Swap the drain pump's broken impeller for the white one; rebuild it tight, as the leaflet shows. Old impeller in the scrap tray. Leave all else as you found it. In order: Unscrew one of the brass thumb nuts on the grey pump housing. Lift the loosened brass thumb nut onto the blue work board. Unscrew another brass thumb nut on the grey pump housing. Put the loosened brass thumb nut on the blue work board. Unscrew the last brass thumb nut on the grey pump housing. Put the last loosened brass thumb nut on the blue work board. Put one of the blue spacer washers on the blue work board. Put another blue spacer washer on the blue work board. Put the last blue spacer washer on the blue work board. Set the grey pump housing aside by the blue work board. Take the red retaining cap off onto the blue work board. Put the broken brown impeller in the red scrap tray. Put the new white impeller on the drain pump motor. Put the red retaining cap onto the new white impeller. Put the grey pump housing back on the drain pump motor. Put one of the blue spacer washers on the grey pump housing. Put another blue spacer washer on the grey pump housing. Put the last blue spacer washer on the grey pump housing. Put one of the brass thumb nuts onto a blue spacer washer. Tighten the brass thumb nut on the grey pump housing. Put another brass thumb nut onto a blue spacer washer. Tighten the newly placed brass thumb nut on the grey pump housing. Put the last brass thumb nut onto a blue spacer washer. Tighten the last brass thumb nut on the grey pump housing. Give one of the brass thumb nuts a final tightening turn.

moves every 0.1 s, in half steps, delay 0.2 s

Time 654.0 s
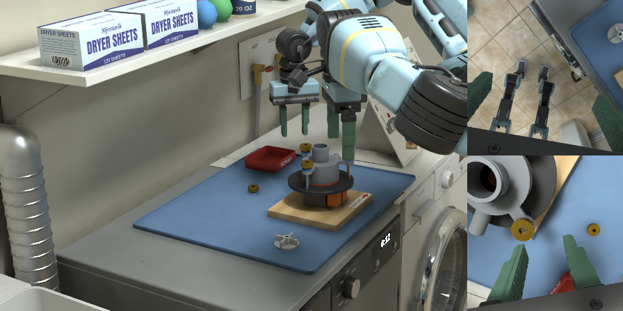C520 R530654698500600500401500485039e599565710 L543624589501600500490500600110e568584518

R518516490499584499500e503490491
R508522494500570500500e494482480
R501514499500538500500
hold
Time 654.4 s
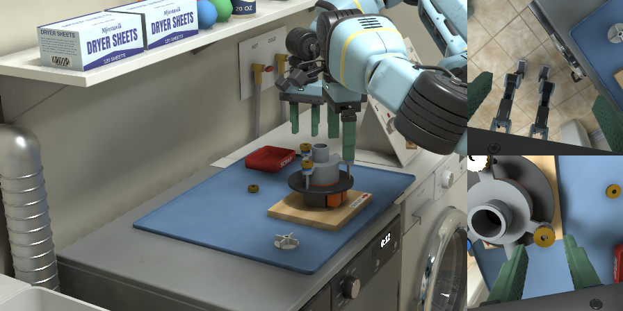C520 R536653695500600500416500555039e604566713 L543624589501600500490500600110e568585518

hold
hold
R500510500500512500500
R500522500501526499500
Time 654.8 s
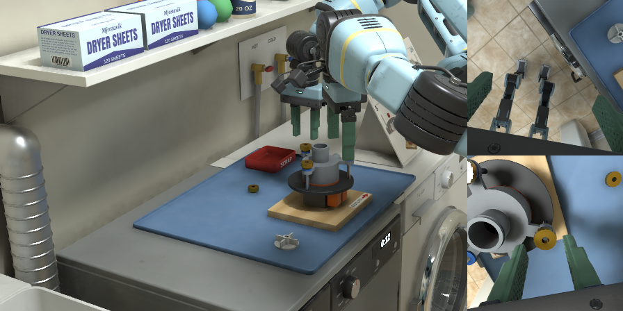C520 R536655695500600500422500563039e604565711 L543624589501600500490500600110e568585518

R501532501501530499500
R501534501500526500500
R500524500499516501500
R500514500
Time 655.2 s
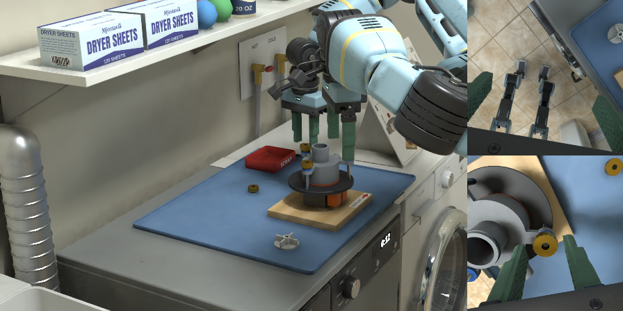C520 R537660695500600501434500575039e601564710 L543624589501600500490500600110e568585518

R500508500500500500500
hold
hold
R500498500500500500461
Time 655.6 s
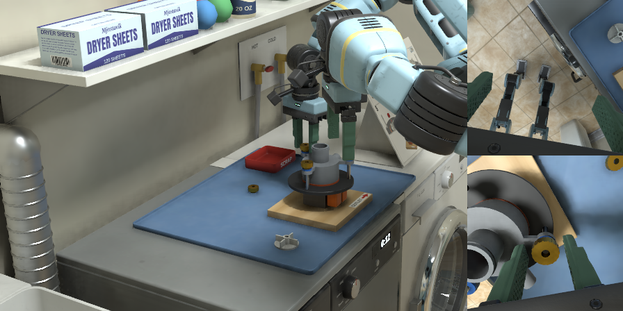C520 R537663695500600500438500578039e599565709 L543624589501600500490500600110e568585518

hold
hold
hold
hold
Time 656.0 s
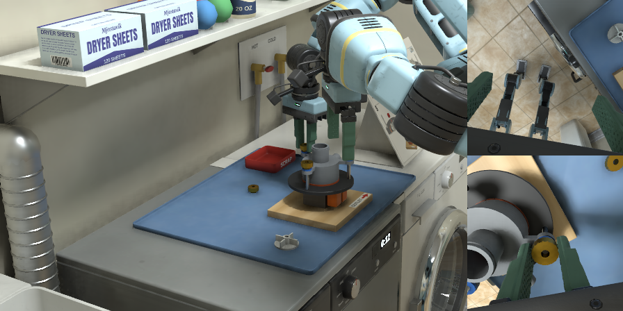C520 R537662695500600500438500578027e599565709 L543624589501600500490500600110e568585518

hold
R500500500500450500500
R500500500500400500500
R500500500500382500500
R500500500500382500500
R500500500500382500500
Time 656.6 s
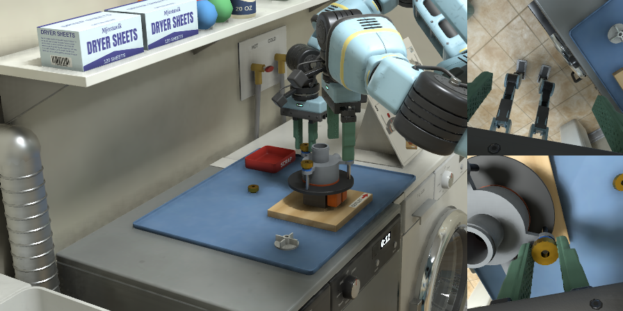C520 R537662695500600500414500551026e601568713 L543624589501600500490500600110e568585518

R500500500500380500500
R500500500500380500500
R500500500500382500500
R500500500501382499500
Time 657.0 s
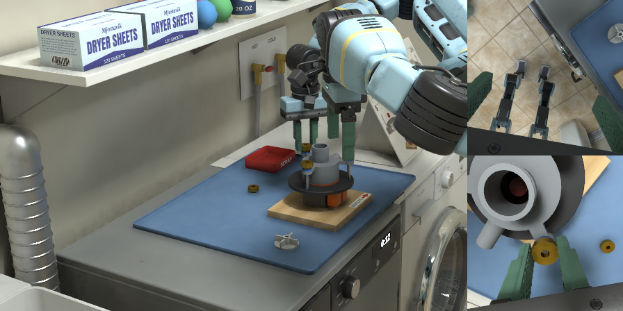C520 R537662695500600500403500475026e603576721 L543624589501600500490500600110e568585518

R500500500501382499500
R500500500500380500500
R500500500500380500500
R500500500501382499500
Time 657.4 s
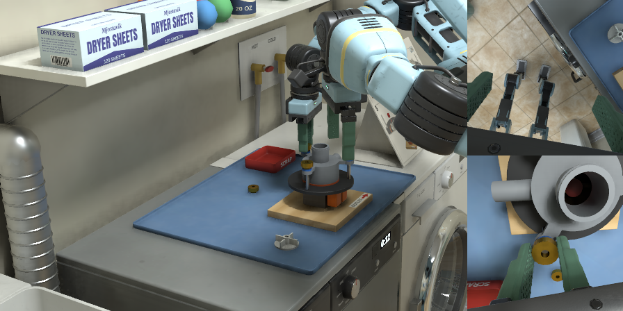C520 R537662695500600500469500405026e603584725 L543624589501600500490500600110e568585518

R500500500501382499500
R500500500500380500500
R500500500500380500500
R500500500500382500500
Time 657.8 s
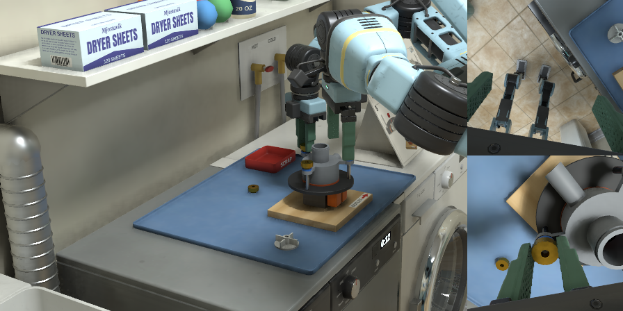C520 R537662695500600500555500417026e604589728 L543624589501600500490500600110e568585518

R499500499500382500500
R499500499500380500500
R500500500500380500500
R500500500501382499500e499520507
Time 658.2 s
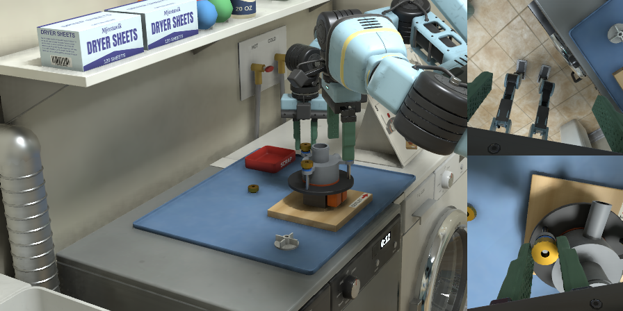C520 R537662695500600500600500491026e604593730 L543624589501600500490500600110e568585518

R500500500501382499500
R500500500500380500500
R500500500500398500510
R500500500500480500500
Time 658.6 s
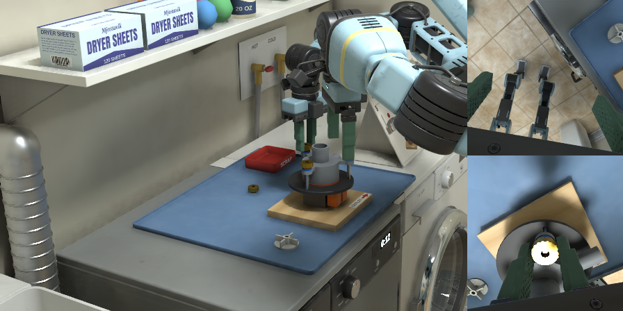C520 R537662695500600500569500572026e604597731 L543624589501600500490500600110e568584518

R500500500500570500500
R500500500500612500500
R500500500500618500500
R500500500500618500500
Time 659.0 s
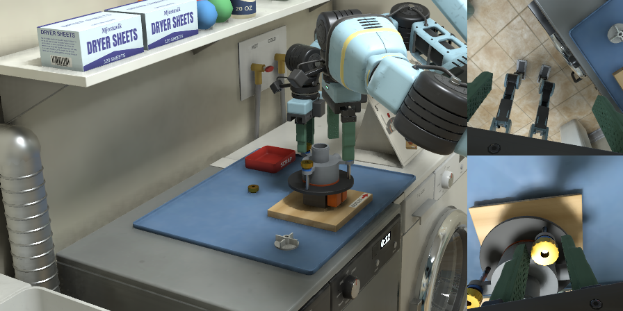C520 R537662695500600500547500588036e604597731 L543624589501600500490500600110e568584518

R500500500500620500500
R500500500499620501500e500494497
R500500500499618501500
R500500500500618500500
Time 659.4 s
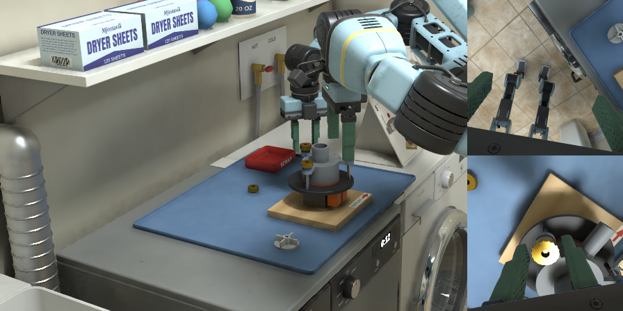C520 R537662695500600500600500508036e603593730 L543624589501600500490500600110e568584518

R500500500500620500500
R500500500500620500500
R500500500500618500500
R500500500500618500500
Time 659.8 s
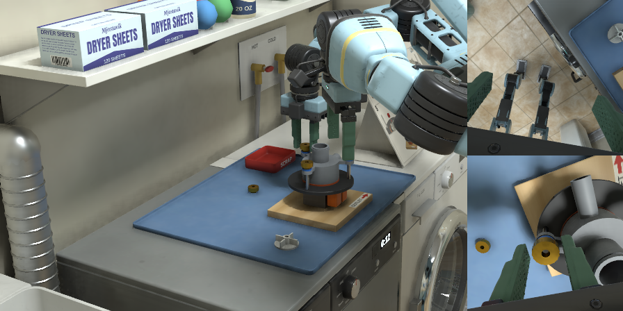C520 R537662695500600500568500427036e604590729 L543624589501600500490500600110e568584518

R500500500500618500500e501480490
R500498500501618501500
R500500500501620501500
R500498500500620500500
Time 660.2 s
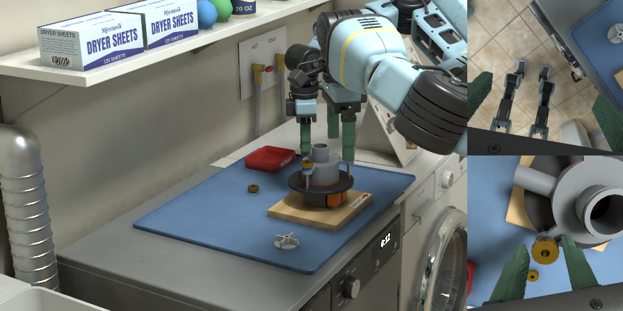C520 R536662695501600500497500400036e603585726 L543624589501600500490500600110e568585518

R501500499500618500500
R500500500500618500500e497470480
R500500500499618501500
R500500500499618501500
